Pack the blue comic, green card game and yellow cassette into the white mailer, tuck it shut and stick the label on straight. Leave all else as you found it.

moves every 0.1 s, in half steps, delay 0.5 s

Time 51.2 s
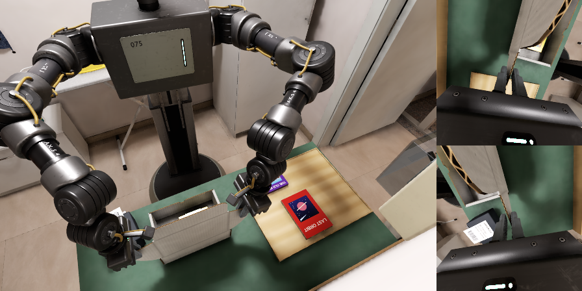C552 R439674295513599504530500405011e391584338 L511675324477597489456500590006e556591384

R508500527500568500500 L479500513500432500500e483500489
R510500527502568500500 L477498510500434500500e473496484
R512500525502566500500 L475500508500434500500
R516500525500568500500 L474498506500432500500e452488475
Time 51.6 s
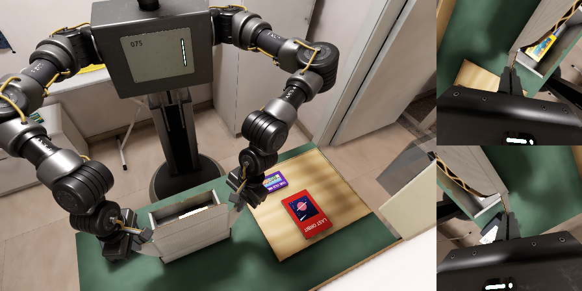C552 R439674300514599499495500400002e385585338 L509675327482597482428500569002e559593385

R518500523500568500500 L474498502500432500500e446476474
R521500521500568498500 L474500500500434500500e436466474
R523502520500566498500e532492502 L474500498498434500500e430462475
R523502518498564498500e534488504 L476500500498436500516e427466477
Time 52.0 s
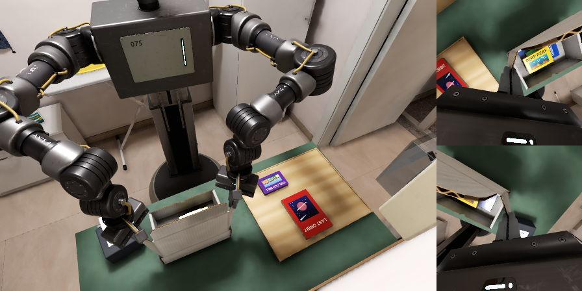C552 R441674305512599493450500413002e380587337 L505675329493596475404500529002e556594384

R517504517494548496500e518494501 L480502503492452497500e443472486
R509506517490530493500 L485504507488470497500e457476491
R499508518486512493500 L487506513484482495500
R495510518484500493500 L489506515484490499500
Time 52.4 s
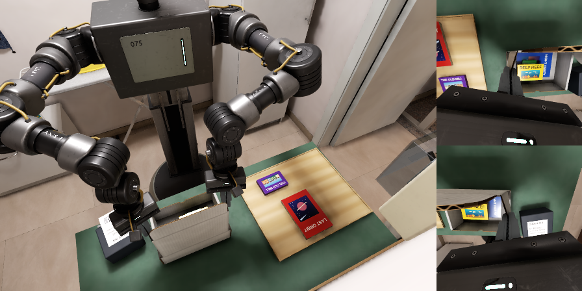C552 R444674309508599487416500446002e383589337 L500675330505596474402500482002e546590379

R493512516484496493500 L487508515483502517500
R493512514484498495500 L489506515481514537504
R497512514486498495500 L493506516483522549500
R499512516486498495500 L493504518482524553500
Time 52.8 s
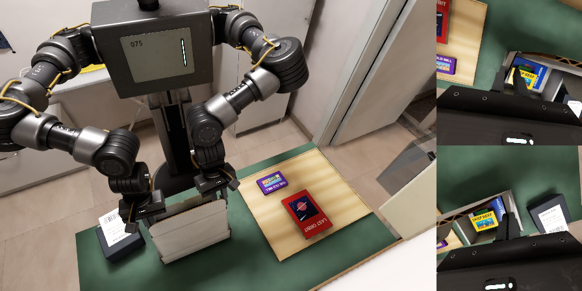C552 R447675313506598480404501474002e387587337 L496676330515594471412499453018e534584376

R497512516486498495500 L491502517482524553500
R493514518484498495500 L487500517483524549503e619582584
R491522521476498492500e498508500 L484508523481520541500e591578576
R488530525467500488500e506534496 L484516529482516531500
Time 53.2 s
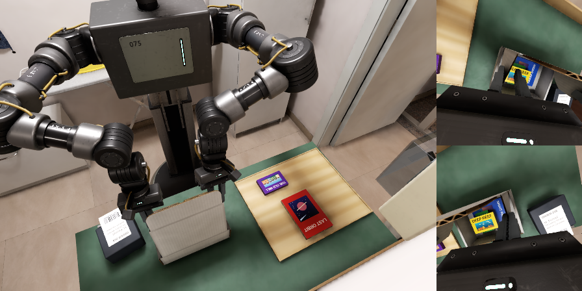C552 R445677316512593466404502472002e381590337 L493678334495590458412476459023e550589381

R486540529461500485500 L484528533483508515500
R486544529459500485500 L488532531486504503503
R490540525467500488500e572546501 L501520538490502497500
R495530518477500490500e584522508 L521498544494502500500
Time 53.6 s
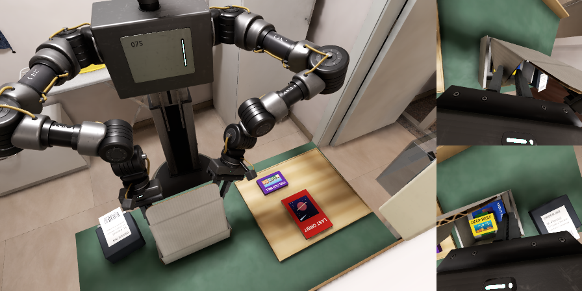C552 R444679318516589457404503471002e380591337 L492678337462579452419447475026e569600393

R499516510488500497500e558508506 L535476544501498516500
Re520502503 L537468539508494535503
R500502504502500502500 L528466526516488553500
R498504502 L513472515522488564500
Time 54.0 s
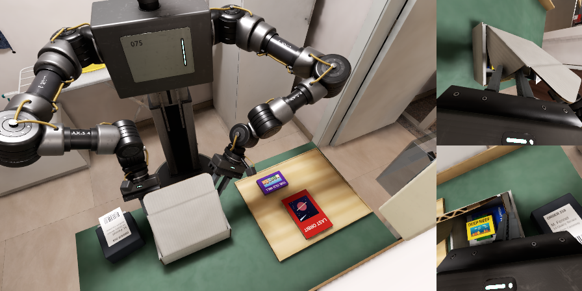C552 R441687324526568432405506470002e388603336 L490684345453570445423438487029e579614403

R498504500 L506474506525488568500
L502474502527490568504
L496474500530494566500
L490472497532498566500
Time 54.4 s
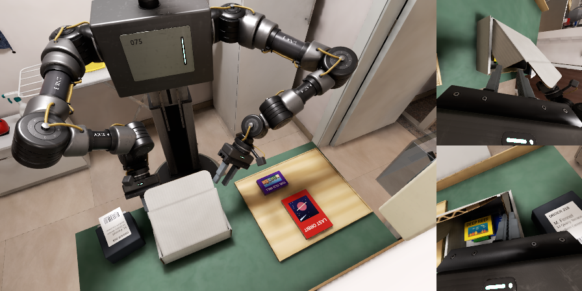C552 R442689326527564428405506469002e395604337 L496679352445563446434427483032e587614414

L484472495536502565500
L482476493538506563500
L479478491538508561500e481546483
L479480491536510559500
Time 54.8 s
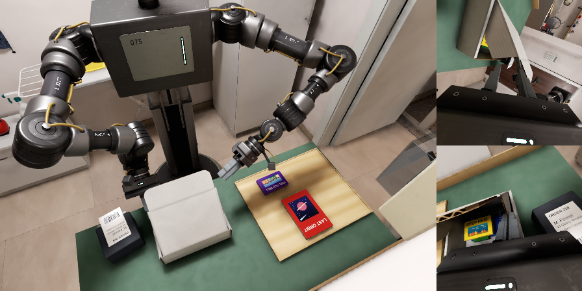C552 R442689326527563428405506469002e396604337 L497673353422538451480410461036e593622429

L484488493523506538500
L494494496509502515500
hold
hold
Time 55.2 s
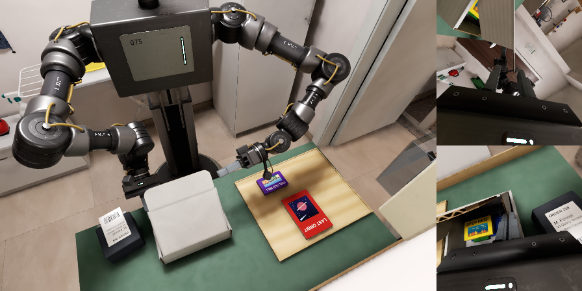C552 R442689326527563428405506469002e396604337 L494668352410515459513420442036e591628429

hold
hold
L498500500
L496498502
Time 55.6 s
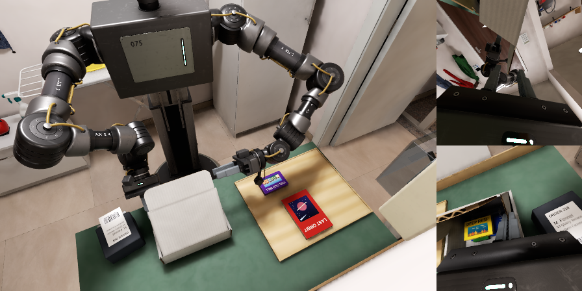C552 R442689326528563428405506469002e396604337 L492666351407500463527433431036e588636427

hold
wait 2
L475500486500500500493
L453502477
L457502481496502500500
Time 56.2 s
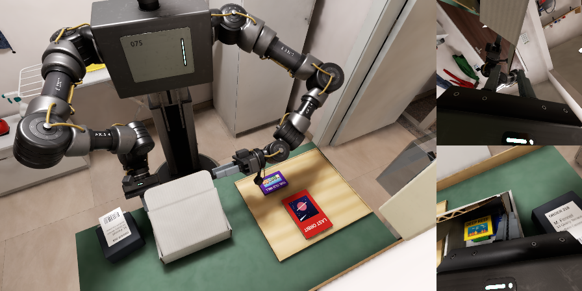C552 R442689326528563428405506469002e396604337 L491666352407500463527433431036e588636427

L482504493492500497493
L498502502490500497500
R500502500502500500520 L502502504492500497493
R498502502e500492498
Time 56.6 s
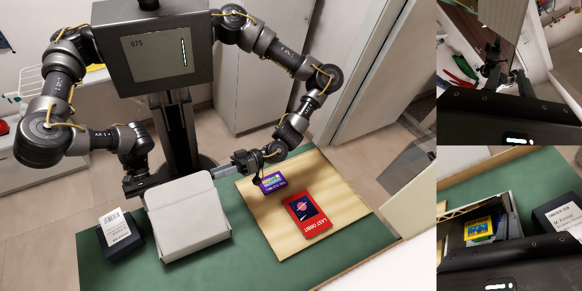C552 R442689326527563428405506469002e396604337 L487666349407500463527433431029e586637423

R498500502e510482505 L500502500498500498494
R498496504e522476503
R497490510502500500503e532472504 L500500502500500500497
R484476529e577454519
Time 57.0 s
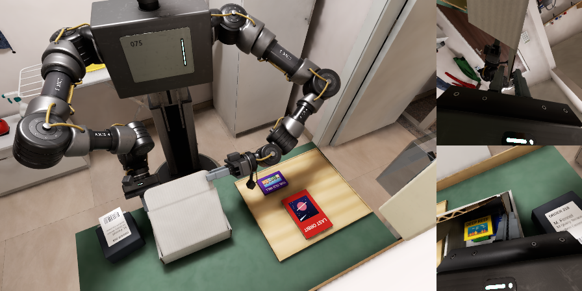C552 R441689326528563428405506469002e396604337 L484666349407500463526429434016e585638422

R471460540502500500520e620426540 L500500500500500500497
R464462524504496500500e539428519 L500500500
R462482501506494500500e393466479
R459494483508492499500
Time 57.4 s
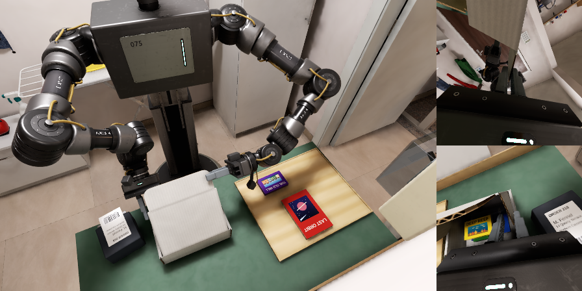C552 R441689326528564428405506469025e398602337 L485666349407500463525428435003e585638422

R457496479510492499500
R459492477508490499500
R469490480510486499518
R482486467516480497500 L504502504498500498500
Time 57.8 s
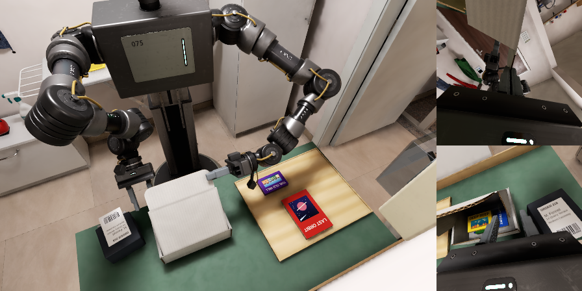C552 R436683332529565430406506467045e411590342 L485666349407500463526428436002e585638422

R493480451522472494500 L502504504496500498500
R498480442527466492522 L500504504494500498500
R520484435533458490500 L498506504492500497500
R551486427539452487520 L500506504490500495500
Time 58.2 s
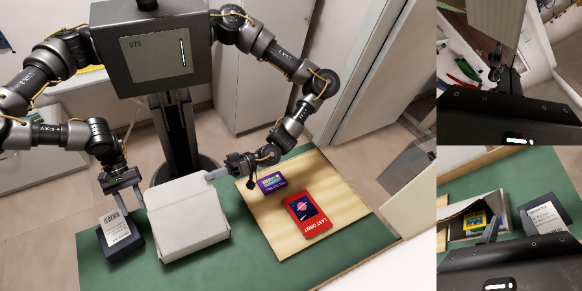C552 R427682327534570438408510461046e358597339 L484666349407500463526428436002e585638422

R584492440541448485500e566494468 L500506504490500495500
R605504461541446485504 L500506502490502495500
R615518488541446483500 L500508504490502495500
R618526502541448481500 L500508504490500495500
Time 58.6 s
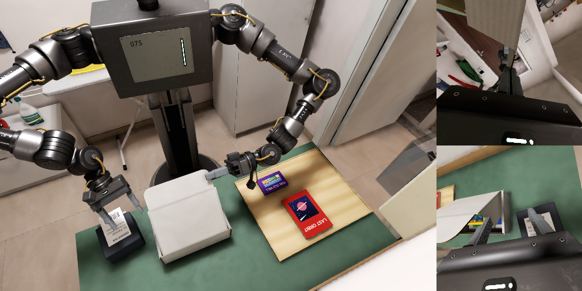C552 R427679317548578461419522445083e336599347 L484667350407500463525425438002e585638422

R614534506537454482500 L500506504488500495500
R612542508533460484500 L500506504488500495500
R588550510521476489500 L500506504486500495500
R559554510508490495500 L500508504484500493500
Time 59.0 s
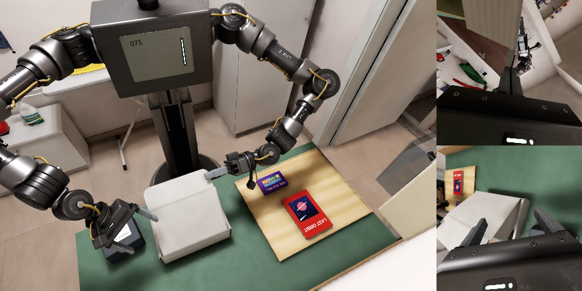C552 R444679308562579499443544431100e348599342 L484668350407500464522421443002e584638422

R522552507502498498500 L498506504480500493500
R501546510 L496506504479500491500
R496528506 L496512504465500486500
R498510502 L496518504447500480500e497500492
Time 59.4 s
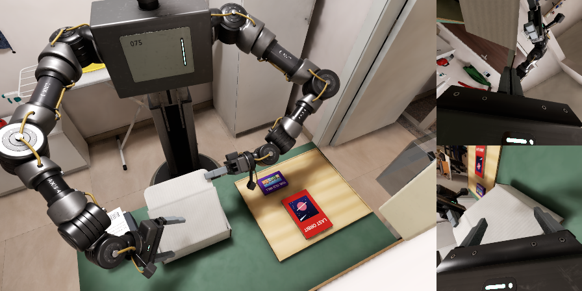C552 R467687310564566538472567431100e382610336 L483669351407500464520417449002e584639423

L498524504438500476500e495502490
L498524502436500476500e495502490
L500524498436500476500e493504489
L500524496436498476500e493504489
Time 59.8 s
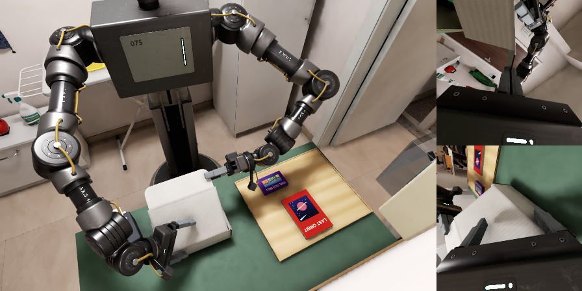C552 R472697312564564541474569432100e395620338 L483671352407500464515410460002e584639423

L502524494436498476500
L503524492436498474500
L503522490438500476500
L505520488440500476500
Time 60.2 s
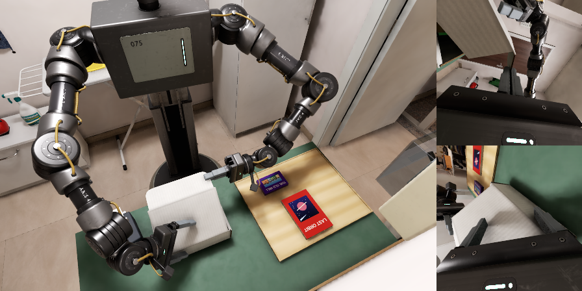C552 R472697312564565541474569432100e395621338 L483675353407500464500400501002e583640421

L503514492459500483500
hold
hold
hold
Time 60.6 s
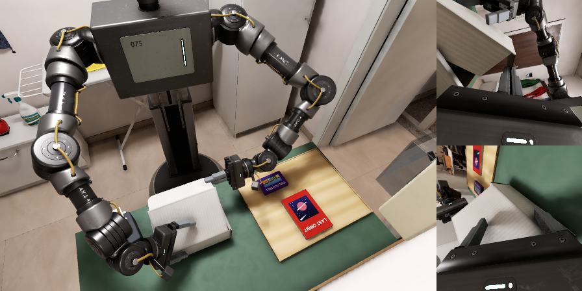C552 R472697312564564541474569432100e394621338 L483680352407500464483412544002e581641419

hold
L500500500498500500500
R500498504
L500498502
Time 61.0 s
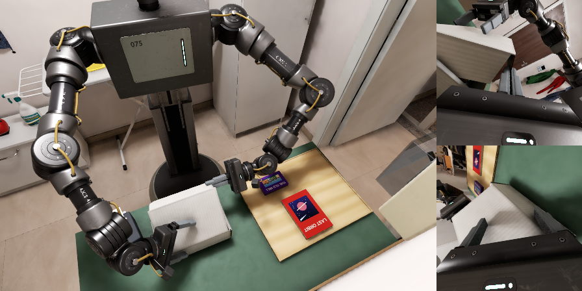C552 R472697312564564541474569432100e394621338 L484682350407500464475426563002e580641417

R498498504
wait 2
L500498500502498500532
L498496504514500505500
L497490510527502512500
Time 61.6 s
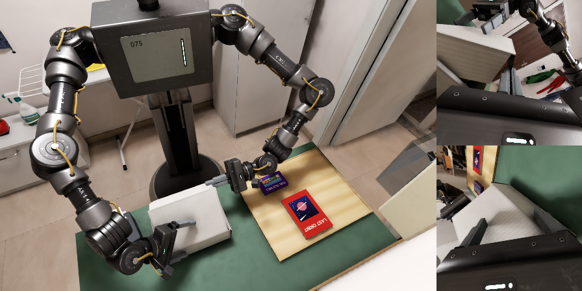C552 R472697312564565541474569432100e394621338 L484682350407500464475427563002e580641417

L497488512539502517500
L499484512547500517500e509492509
L509482513551500518500
L521482519549498515494
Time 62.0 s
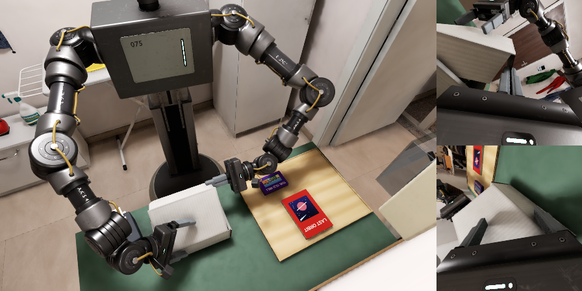C552 R471697312565564541474569432100e393621338 L484682351407500464476425562006e580641417

L523490540532492502500
L514498561515484483483
L481502571502476464500
L447500567495472450490
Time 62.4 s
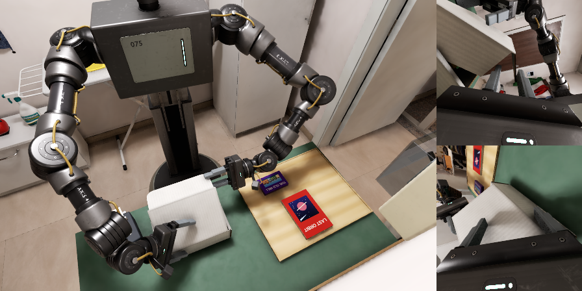C552 R471697312565564541474569432100e393621338 L484679353406500465487407534034e582640420

L424494533496472442500e481490455
L417486488498474438493e447484390
L425482455500476444500e420462350
L440480442499480450500e401420337
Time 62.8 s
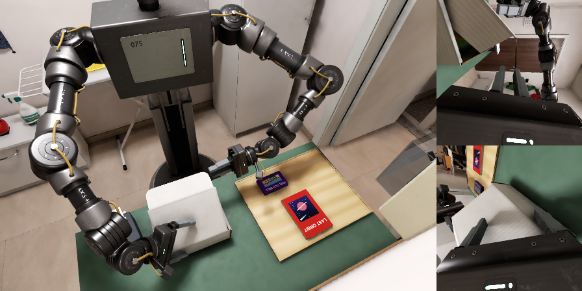C552 R471697312564564541474569432100e393621338 L486678363412514455476404517017e589635429

L450482440501482454500e375368331
L450476440501484458500e331312332
L450476440501486462500
L454478439502488466500e299322414
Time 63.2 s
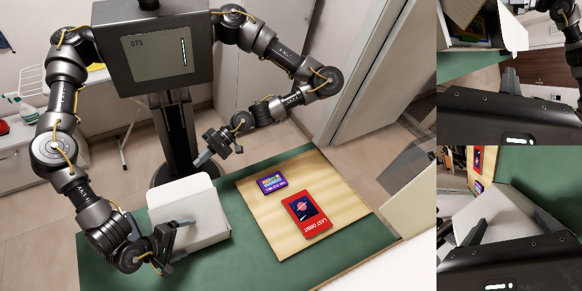C552 R471697312565565541474569432100e394621338 L472676366430541442442420513000e585633419

L461496447504490474500e349406454
L471520460503492484500e407478476
L490544473503496492500
L501556482
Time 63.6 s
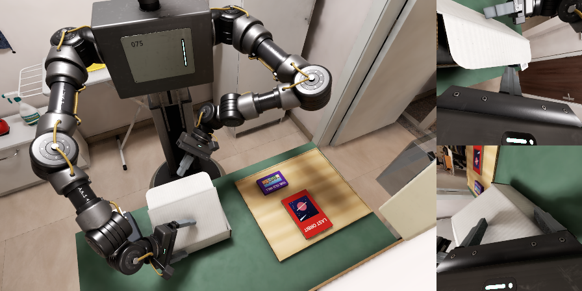C552 R472697312564564541474569432100e393621338 L461672354452559435420440505000e560610386

L505564492
L500564498
L503556492
R500500500 L507544482
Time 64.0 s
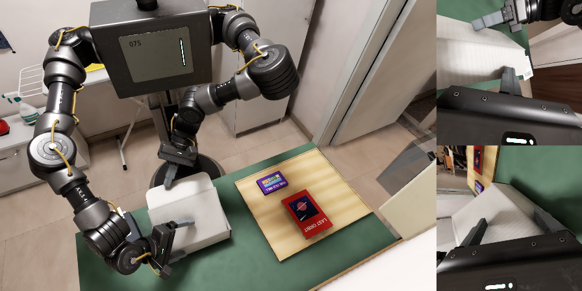C552 R471697312565564541474569432100e394621338 L453674344466567434411454499000e529590373

R500504504490496501500 L509538485e510528503
R497508508480492505500 L504536494e504526498
R493510510474490506500 L502532504
R493508510476490506500 L499528508
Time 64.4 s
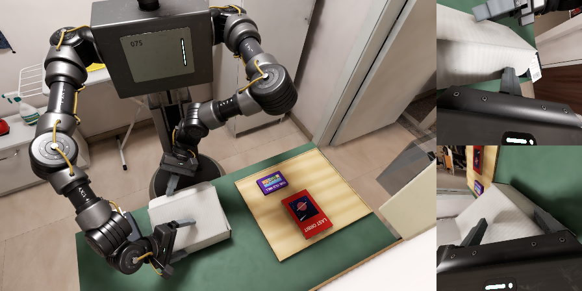C552 R471697312565565541474569432101e394621338 L453686342466567434411454499000e531602373

R491510507473492508500e484466495 L499528510
R491512507471494508500e484462495 L497524512
R494512506471498508500e482472497 L495512516
R493514508475498508500e490478497 L493500522
